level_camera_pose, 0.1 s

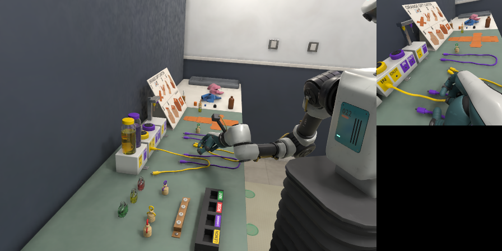R 64 505 1000, -70 71 5, 7 0 100, 12, tips 17 28 106, 18 66 108, 7 44 74, -10 40 66, -21 39 60. Base. Camera 573, 2 37 93, 100 -5 0
R516626500430571505507500600012t500500500i500500500m500500500r500500500l500500500 B500500500

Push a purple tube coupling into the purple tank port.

R513629499437577504506500600011t500502500i500499499r500500499l501500500
